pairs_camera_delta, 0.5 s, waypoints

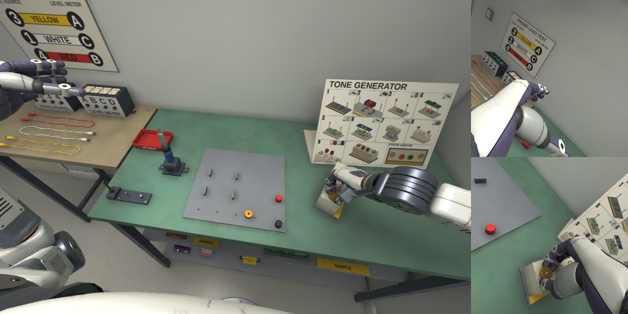R 292 112 583, 0 65 76, -15 -75 64, 16, tips 15 31 124, 24 62 125, 6 62 126, -10 43 56, -22 42 51. L -335 -156 393, 67 -29 68, 69 59 -42, 96, tips 15 12 123, 21 -106 124, 4 -106 125, -13 -107 122, -28 -104 102. Base. Camera 1446, 0 -65 -76

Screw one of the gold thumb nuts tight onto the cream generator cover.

R: position x=+1 y=-1 z=+1 rotation rx=+0.6 ry=+30.4 rz=+35.2 grip=-15 thumb thumb_x=+2 thumb_y=+22 thumb_z=-8 index index_x=-2 index_y=-11 index_z=-3 middle middle_x=+0 middle_y=-10 middle_z=-5 ring ring_x=+0 ring_y=+0 ring_z=+0 little little_x=+1 little_y=+0 little_z=+0 | L: position x=+0 y=+0 z=+0 | base forward=+0 left=+0 turn_left=+0.0
